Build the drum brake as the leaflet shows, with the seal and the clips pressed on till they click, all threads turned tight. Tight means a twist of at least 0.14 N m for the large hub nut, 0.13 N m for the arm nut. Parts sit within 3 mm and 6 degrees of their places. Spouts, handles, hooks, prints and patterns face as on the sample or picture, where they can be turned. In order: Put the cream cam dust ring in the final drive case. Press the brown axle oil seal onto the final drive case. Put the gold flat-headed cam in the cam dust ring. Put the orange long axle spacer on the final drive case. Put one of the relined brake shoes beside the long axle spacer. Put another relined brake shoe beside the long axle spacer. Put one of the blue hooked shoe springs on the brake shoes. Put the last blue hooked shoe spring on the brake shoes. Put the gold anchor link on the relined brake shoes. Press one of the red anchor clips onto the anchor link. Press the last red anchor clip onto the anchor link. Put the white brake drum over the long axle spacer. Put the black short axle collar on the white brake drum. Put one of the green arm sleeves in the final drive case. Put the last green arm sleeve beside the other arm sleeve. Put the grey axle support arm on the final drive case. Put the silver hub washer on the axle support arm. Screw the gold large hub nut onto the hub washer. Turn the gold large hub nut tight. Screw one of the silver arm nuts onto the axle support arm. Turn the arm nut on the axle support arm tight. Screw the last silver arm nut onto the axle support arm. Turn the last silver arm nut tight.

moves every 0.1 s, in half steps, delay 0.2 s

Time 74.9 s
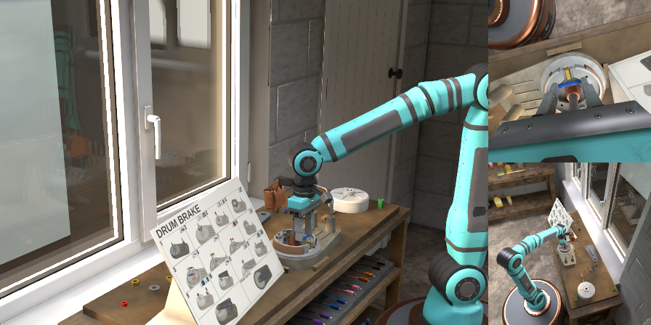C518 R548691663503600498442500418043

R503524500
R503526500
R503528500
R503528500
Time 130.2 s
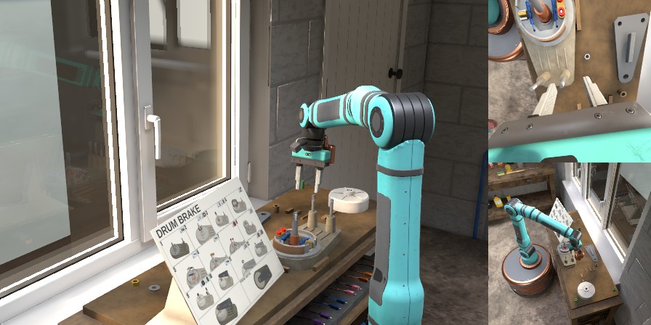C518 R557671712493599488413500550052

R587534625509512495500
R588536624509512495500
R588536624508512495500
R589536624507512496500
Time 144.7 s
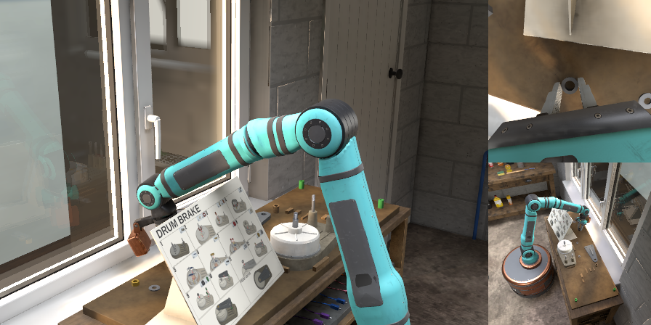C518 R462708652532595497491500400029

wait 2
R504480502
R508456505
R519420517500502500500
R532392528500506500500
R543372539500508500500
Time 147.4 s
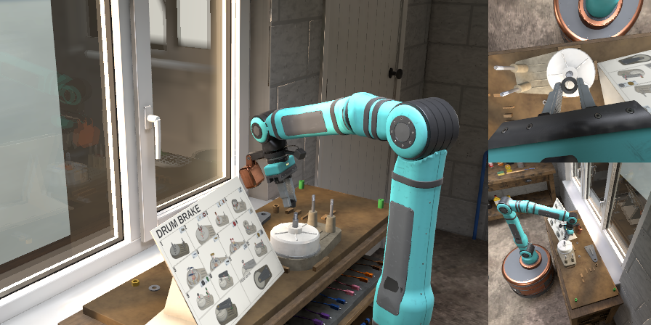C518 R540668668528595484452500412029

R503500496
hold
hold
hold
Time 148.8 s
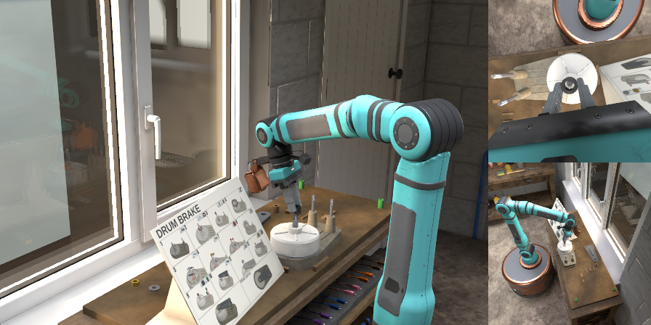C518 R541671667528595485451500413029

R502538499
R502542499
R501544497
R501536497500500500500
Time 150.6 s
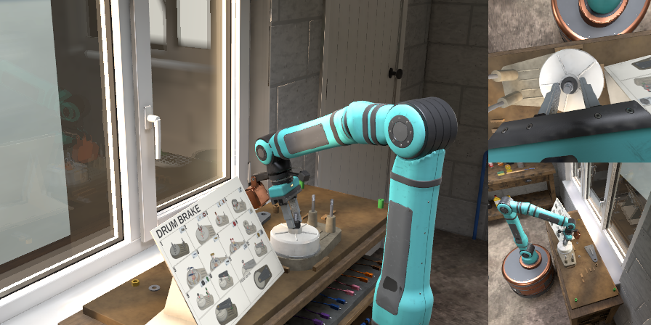C518 R541682667529595484452500413038

R516420514501504502500
R536432538502508504500
R557458565503512505494
R578482587504516507500
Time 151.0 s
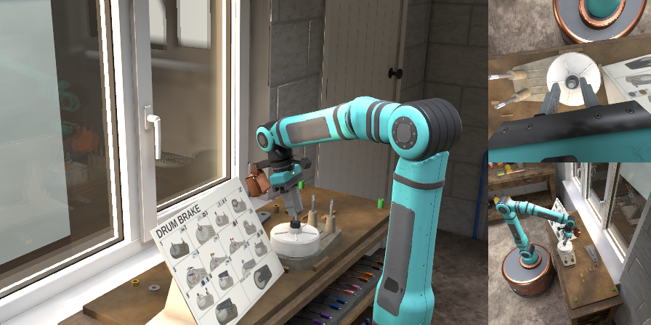C518 R543671669528595485450500413038

R591498602505518509500
R598506611507520508500
R601510613507520507500
R602512614507520507500
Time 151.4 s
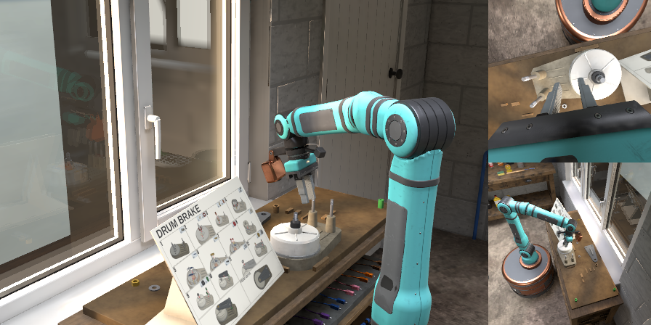C518 R558669686521597484441499419032

R601514614508520507500
R601520614509520508500
R601528614509520508500
R600534612511520506500
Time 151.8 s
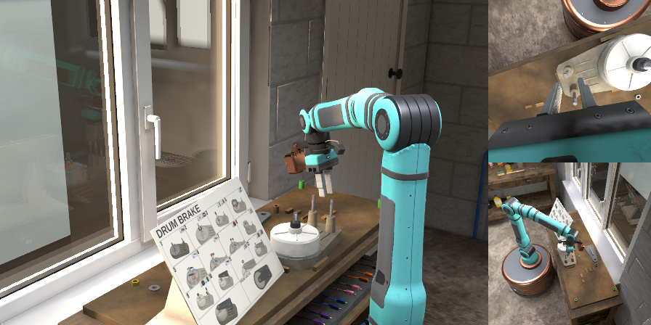C518 R572671702515598485433499426032

R599540613510520505500
R598542611510520504500
R598544611509520505500
R599544611510520507500
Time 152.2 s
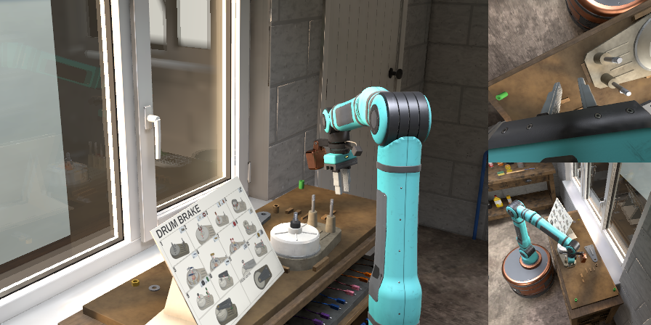C518 R589678723509599489424500435032

R598544610510520506500
R597544612511520506500
R596542611509520504500
R597542612509520504500
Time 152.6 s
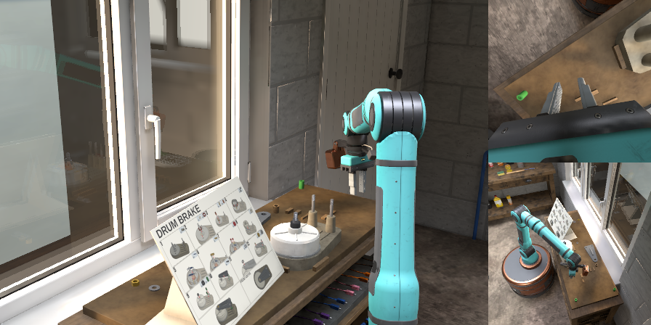C518 R604685740504600492418499443032

R598544612509520504500
R597542612511520505500
R586538598510518503500
R568530579508514502500
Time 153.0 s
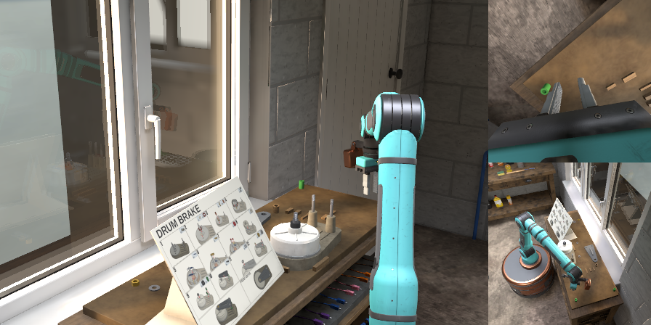C518 R618691756501600496412499452032

R547520554506510501500
R526510529
hold
hold
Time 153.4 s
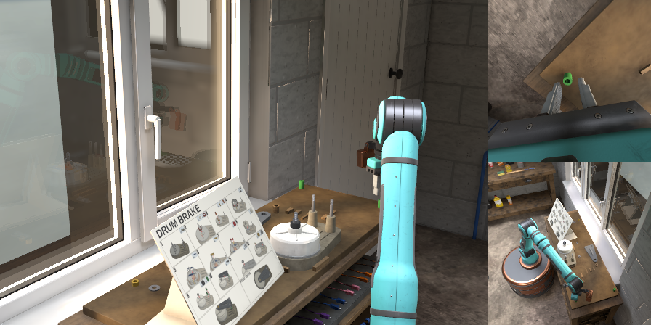C518 R627696767500600499409500458032

hold
hold
R498508499
R496520498
R496536498
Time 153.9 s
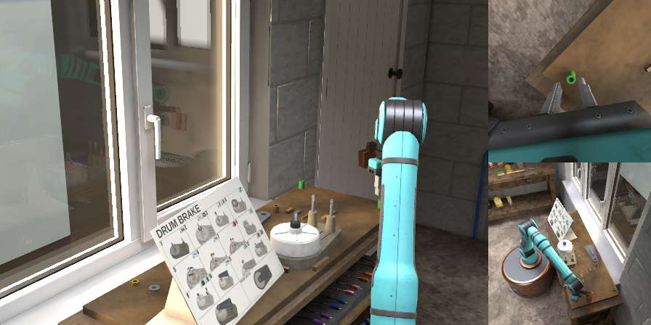C518 R627696767500600500409500458032

R497546497
R497544497
R499532497
R499516497
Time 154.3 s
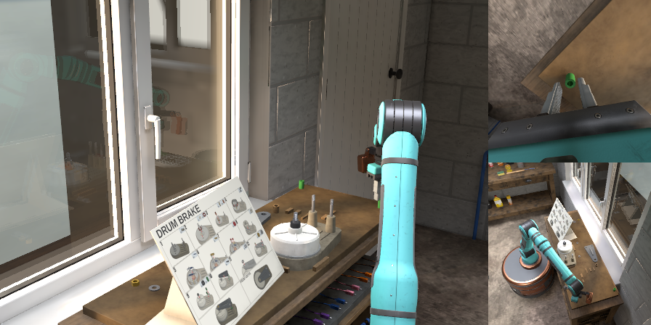C518 R627703767500600500409500458032

hold
R501500498
R501498498502500501468
hold
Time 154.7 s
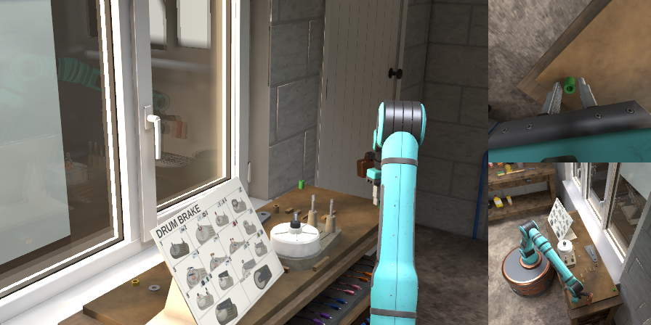C518 R627705767500600500409500458032

hold
R499496497500500500500
hold
hold
hold
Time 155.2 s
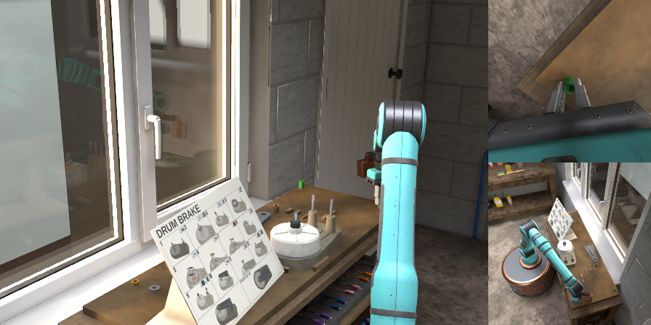C518 R627705767500600500409500458019

hold
R501498498
R501490498
R500474496
R485456484500504500500
R465438466500508500500
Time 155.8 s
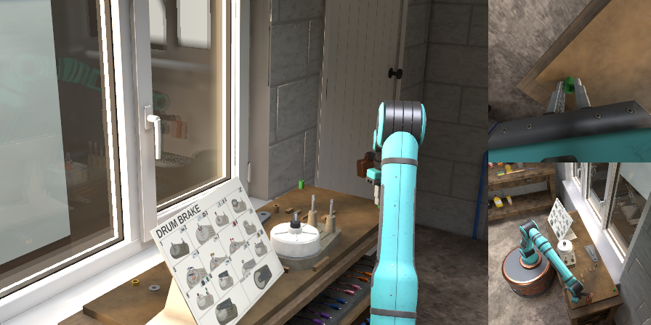C518 R627704767500600500409500458019

R438432443500514500500
R419434422500518500500
R402440409500520500500
R396442403500522500500
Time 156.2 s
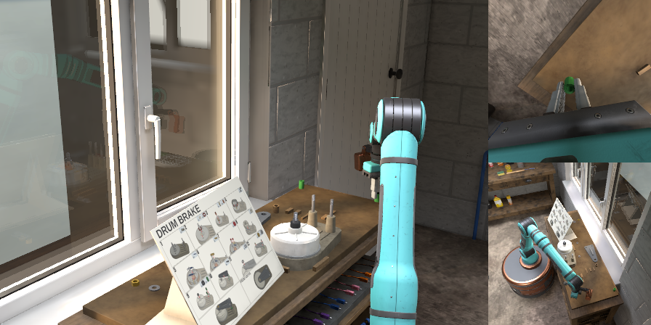C518 R617694758500600500406500465019

R393444400500524500500
R394444400499524502500
R394444399499524502500
R393444399500524502500
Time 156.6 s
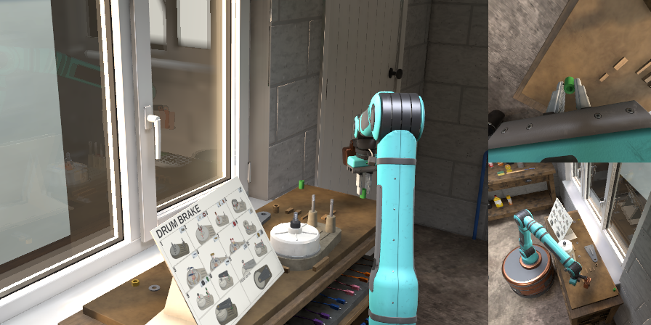C518 R600686743500600500403500477019

R393444399500524502500
R392444401500524500500
R394444399500524500500
R393444401500524500500
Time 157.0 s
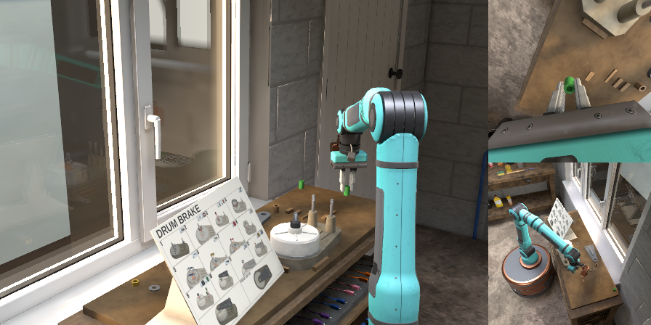C518 R585678730500600500401500489019

R394448401500524502500
R396450403500522502500
R409462415500520502500
R431478435500516502500
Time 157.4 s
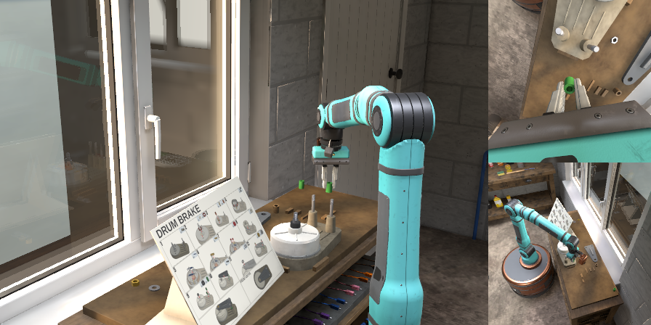C518 R568670714500600501400500502019

R456492458
R476498478
R491498489
hold
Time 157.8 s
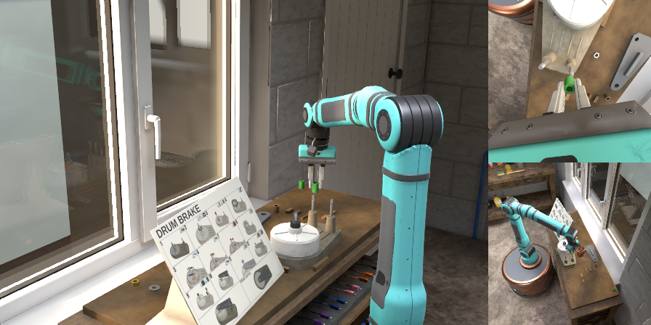C518 R559668706500600501400500509019

hold
hold
R500500498
R500506496
R500514496
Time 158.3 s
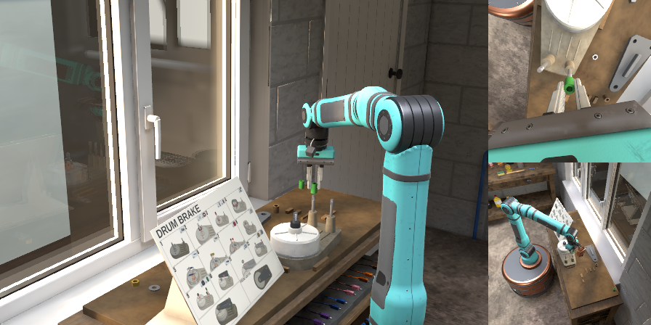C518 R559668706500600500400500509019

R500522496
R500536498
R500552498
R500562498
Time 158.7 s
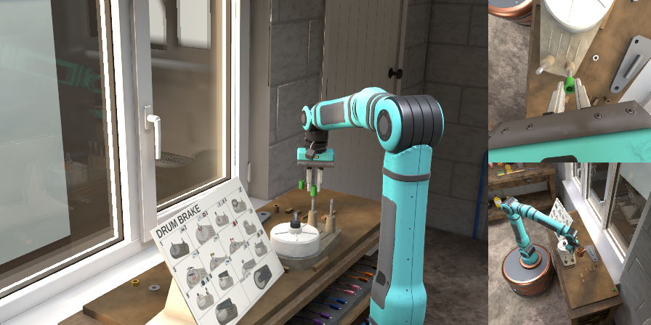C518 R559672705500600500400500509019

R500562498
R500550498
R500534498
R502518496
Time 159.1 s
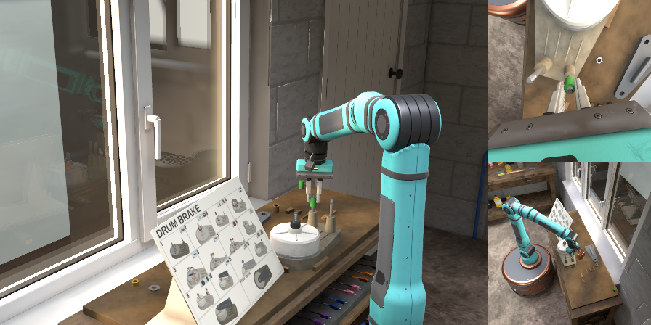C518 R559681706500600500400500509019

hold
hold
hold
R500498498500500498510
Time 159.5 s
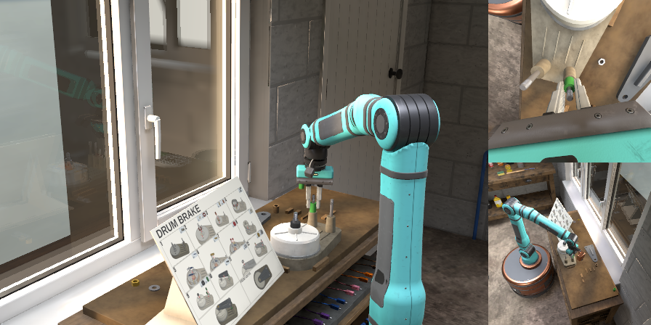C518 R559684705500600500400500509019

hold
R500494498
R500472498
R500448500
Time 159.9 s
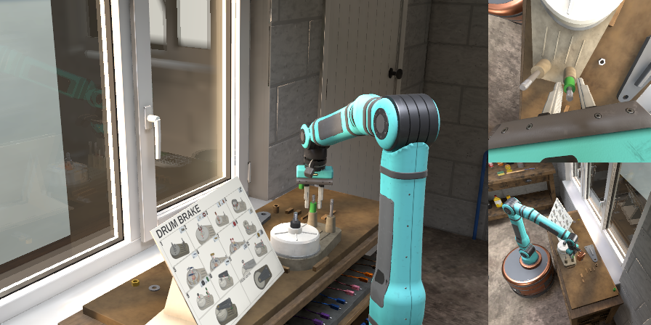C518 R559684705500600500400500509029

R501420508500502500500
R502406522500504500500
R501406556500508500500
R503414592500512500503
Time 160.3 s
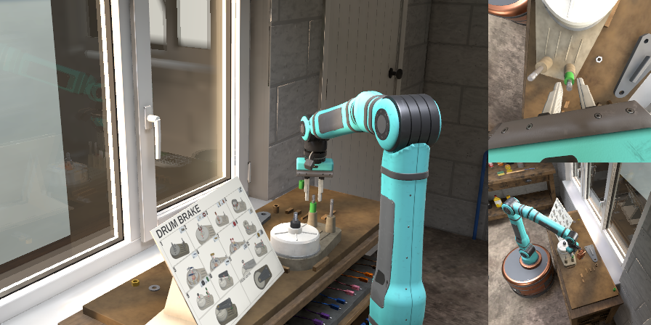C518 R559674707500600500400500509029

R503422618500516500500
R504426630500518500500
R503426633500520500500
R505426633500520500500
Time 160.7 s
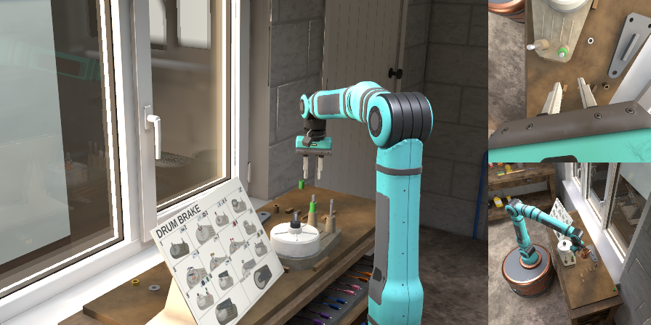C518 R559660726500600500402500518032

R505426636500520500500
R505428636500518500500
R504428635500518500500
R503428634502518499500
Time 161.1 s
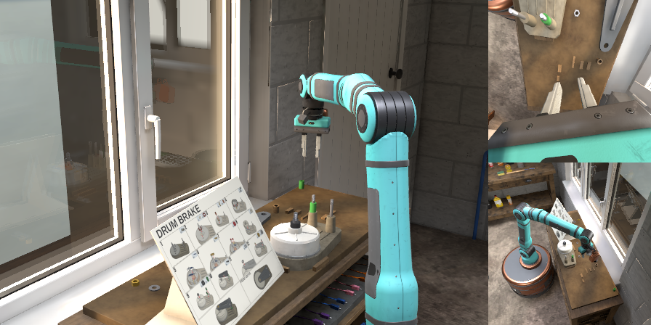C518 R560648747500600500404500529032

R504426635502518499500
R504426636503520501500
R505428635501520502500
R504430634500518500500
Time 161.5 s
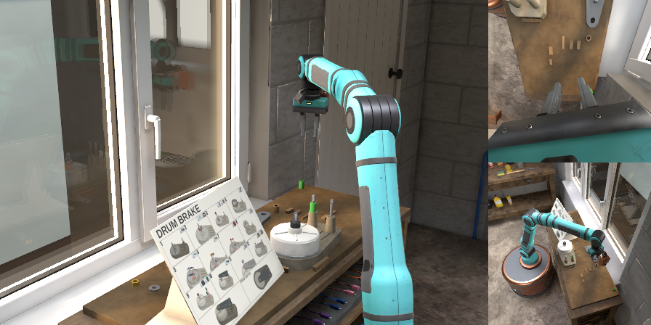C518 R560638766500600500407500537032

R503434623500516500500
R502440609500516500500
R503446597500514500500
R503454584500512500500
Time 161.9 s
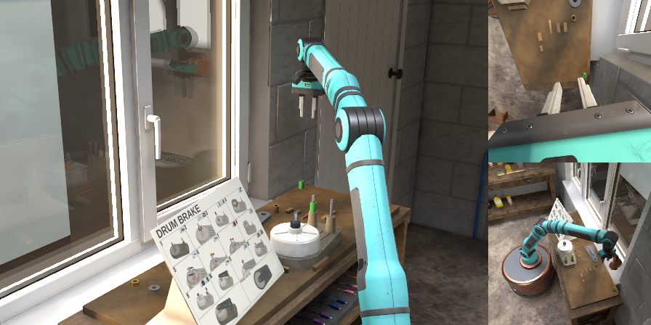C518 R560628787500600500411500546032

R502468563502508499500
R502482536
R502490511
R502494499500502500500
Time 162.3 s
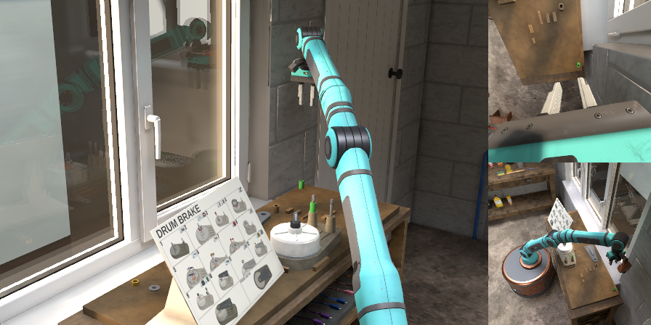C518 R560622799500600500414500550032

hold
R501500497
hold
hold
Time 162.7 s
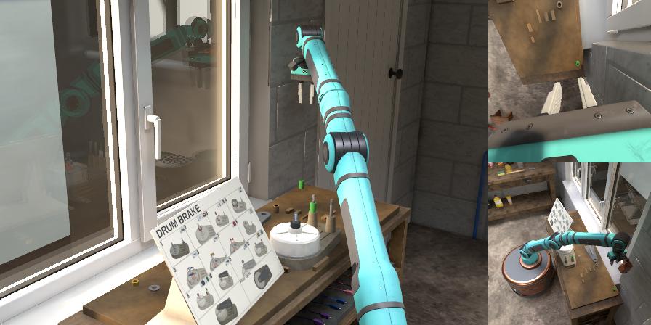C518 R561622799500600500414500551032

hold
hold
R501498495
R502498492
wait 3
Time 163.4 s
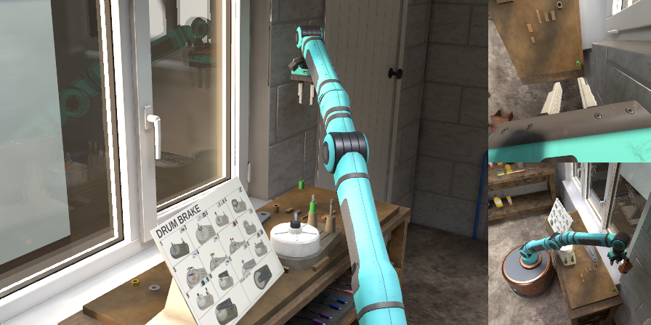C518 R561622799500600500414500551032

hold
R500500500
R501510502
R501540509501502502500
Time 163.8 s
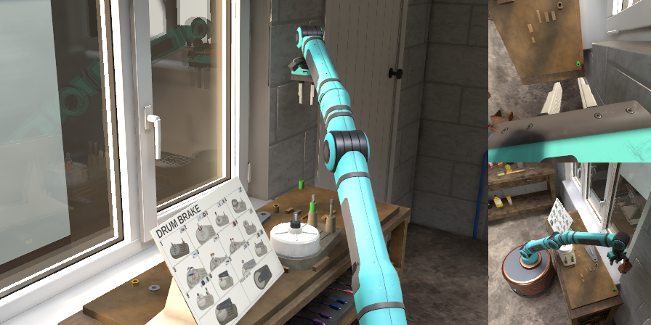C518 R561622799500600500414500551032

R500574516
R502606522500504500500
R502628527500504500500
R502642529500504500500
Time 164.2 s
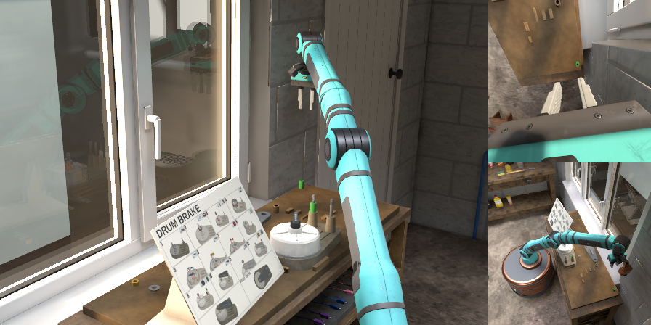C518 R561631801500600500415500552032

R502646529500504500500
R500646531503504501500
R500648531503506501500
R501648531
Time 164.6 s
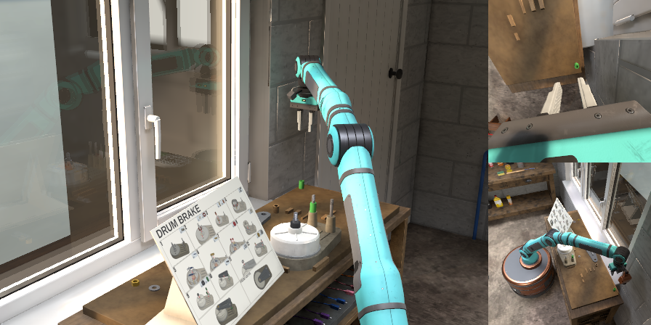C518 R561658808500600500416500554032

R501646531500506500500
R501644531
R500636529500504500500
R501612523
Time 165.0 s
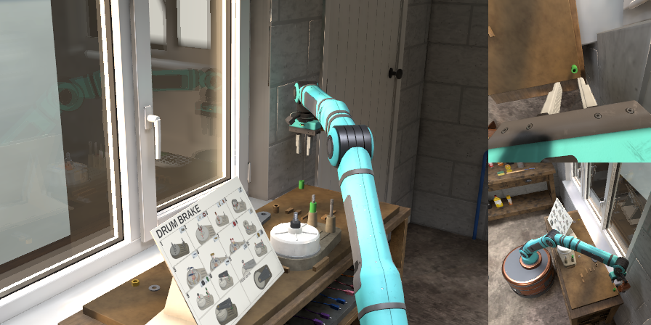C518 R561679812500600500417500556032

R501584516
R501548509502502499500
hold
R500506500
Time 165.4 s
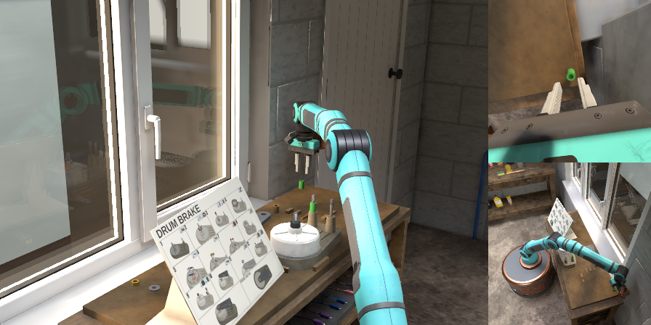C518 R561695816500600500418500558032

hold
hold
hold
hold
hold
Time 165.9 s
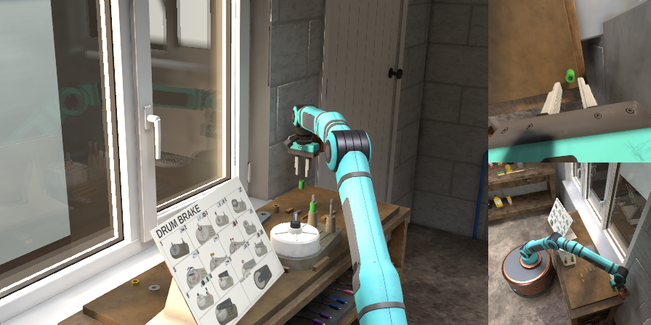C518 R561696816500600500418500558032

hold
R500494500
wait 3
R499508496
R497520495
R497538495
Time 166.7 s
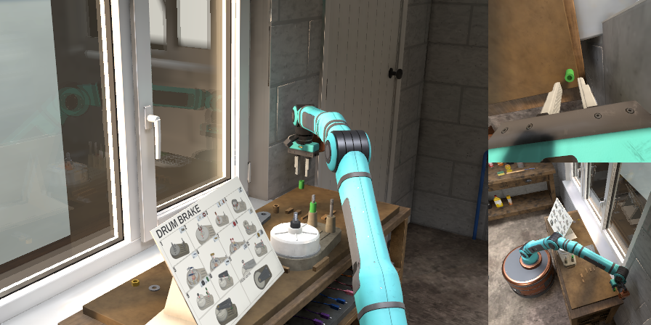C518 R561696816500600500418500558032

R497546495
R498544497
R499532498
hold
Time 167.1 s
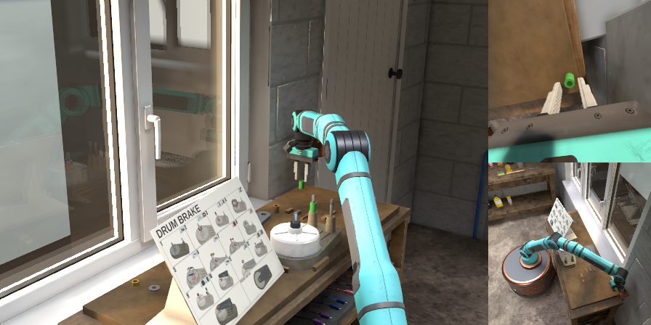C518 R560703816500600500418500558032

R500506497
hold
hold
R500496497501500502468
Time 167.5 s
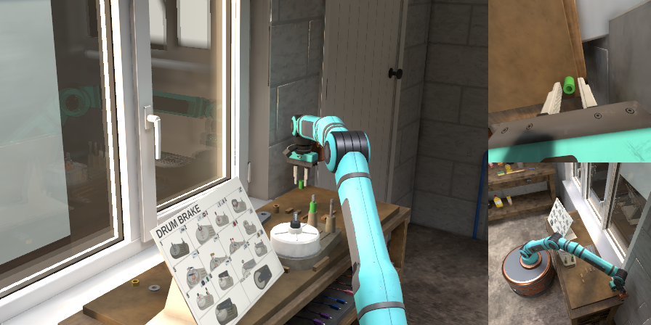C518 R560705816500600500418500558032

hold
hold
R500496497500500500500
hold
hold
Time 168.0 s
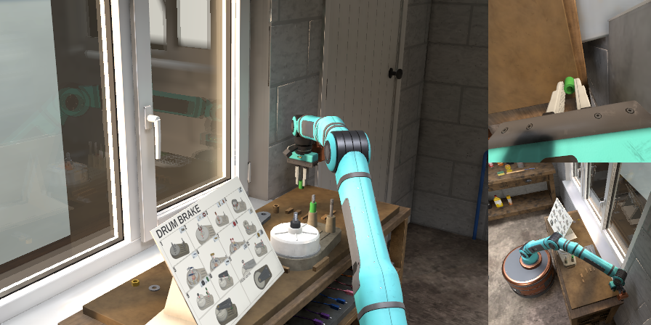C518 R560705816500600500418500558019

R500476497
R502458489
R504442458
R508438421
R511442387
R513446366
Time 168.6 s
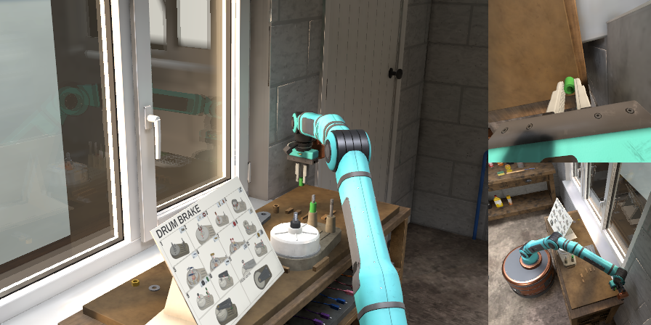C518 R561700813500600500418500558019

R513452356
R514456350
R515456349
R515456349
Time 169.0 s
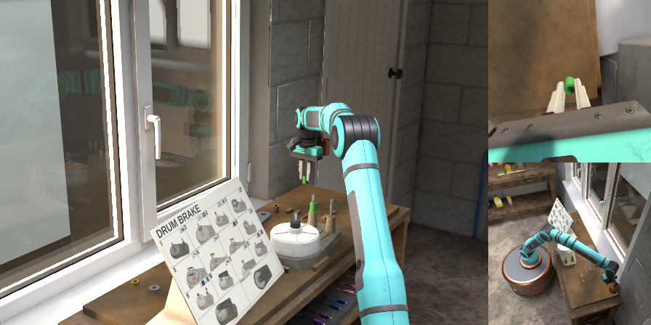C518 R563692793500600501418499558019

R515456349
R514456348
R514456348
R514456348
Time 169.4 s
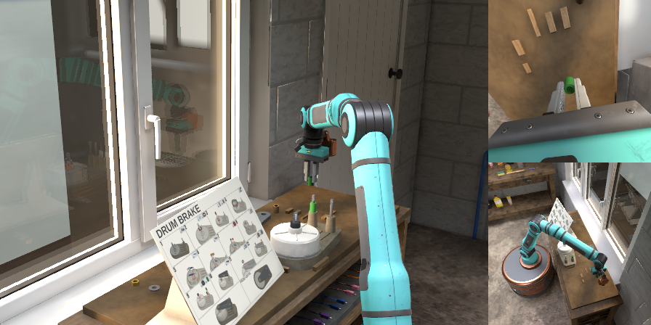C518 R565685766500600501418499558019

R515456349
R514456350
R514456350
R514456350
